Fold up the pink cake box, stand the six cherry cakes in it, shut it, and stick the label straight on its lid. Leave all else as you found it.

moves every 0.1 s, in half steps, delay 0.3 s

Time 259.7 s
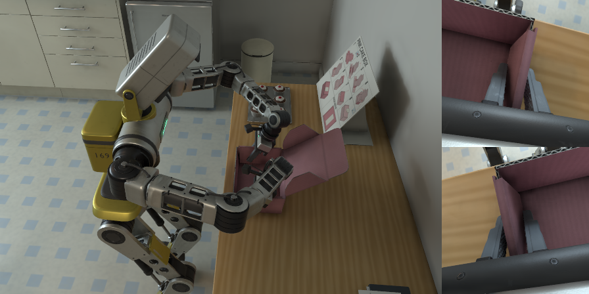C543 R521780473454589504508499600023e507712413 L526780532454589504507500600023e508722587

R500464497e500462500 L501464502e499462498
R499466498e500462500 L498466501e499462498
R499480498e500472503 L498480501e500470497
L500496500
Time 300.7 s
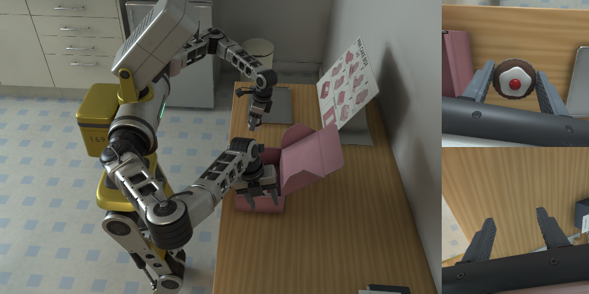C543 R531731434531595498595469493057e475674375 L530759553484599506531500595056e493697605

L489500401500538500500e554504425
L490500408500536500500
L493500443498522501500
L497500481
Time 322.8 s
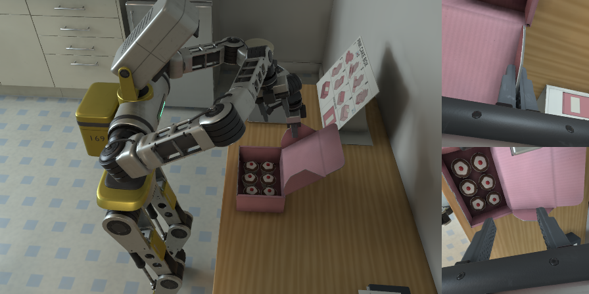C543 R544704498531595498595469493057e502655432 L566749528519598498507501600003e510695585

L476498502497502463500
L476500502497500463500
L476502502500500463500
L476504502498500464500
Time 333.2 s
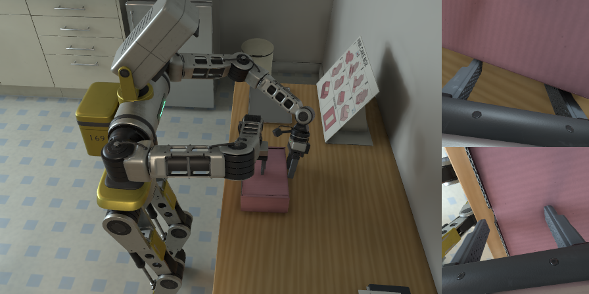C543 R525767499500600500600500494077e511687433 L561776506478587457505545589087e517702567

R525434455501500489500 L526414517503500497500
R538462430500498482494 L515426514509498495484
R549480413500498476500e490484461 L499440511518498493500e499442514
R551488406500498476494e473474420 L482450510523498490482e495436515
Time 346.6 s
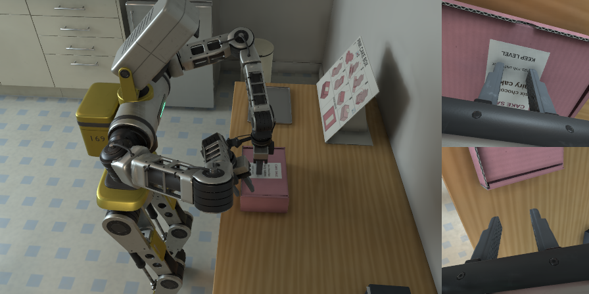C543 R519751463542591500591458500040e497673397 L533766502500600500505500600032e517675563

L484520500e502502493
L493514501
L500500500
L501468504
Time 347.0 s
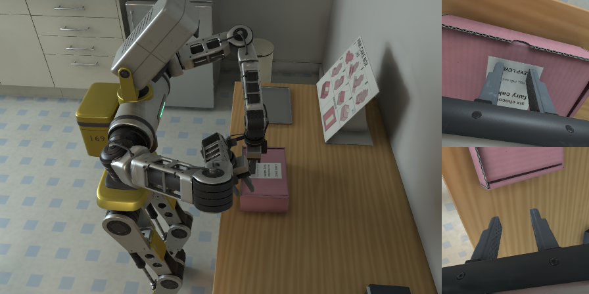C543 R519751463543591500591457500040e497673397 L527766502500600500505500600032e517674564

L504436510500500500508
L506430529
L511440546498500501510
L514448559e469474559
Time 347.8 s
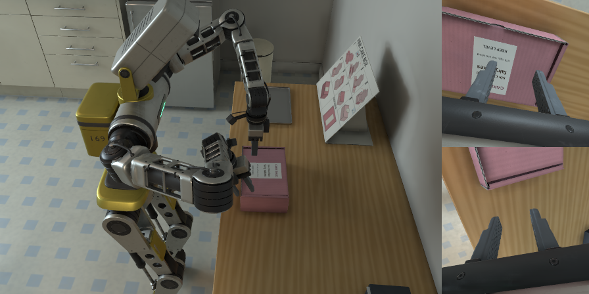C543 R519751463543591500591457500040e496673397 L529749514500600499505501600060e510666576

L503492513
hold
hold
R500500500 L500500500
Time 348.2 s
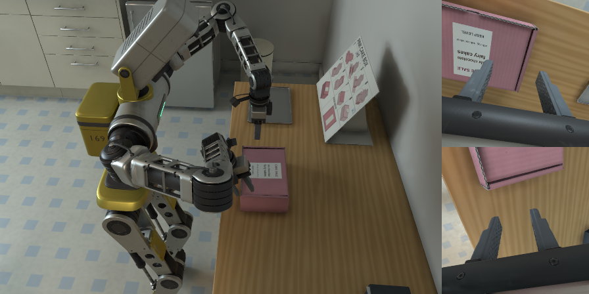C543 R519751463543590500590457500040e497673397 L531742525500600500505500600061e504664587

hold
hold
hold
hold
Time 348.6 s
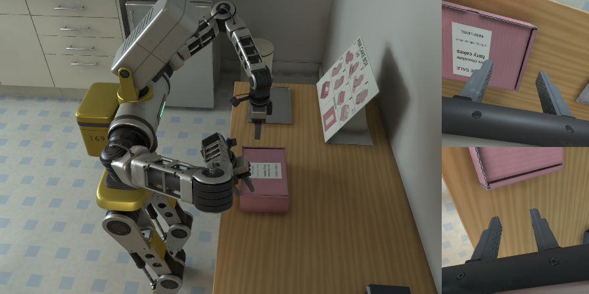C543 R519751463543591500590457500040e497673397 L531742525500600500505500600061e503663587

hold
hold
hold
hold
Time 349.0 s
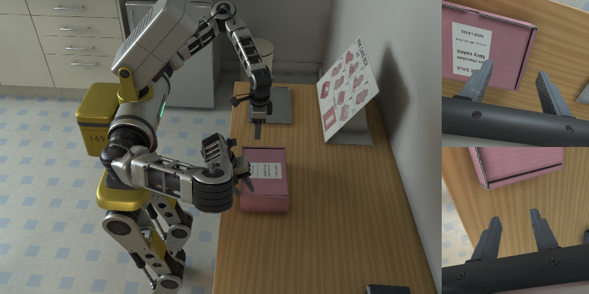C543 R519751463543591500591457500040e496673397 L531742525500600500505500600061e503663587

done
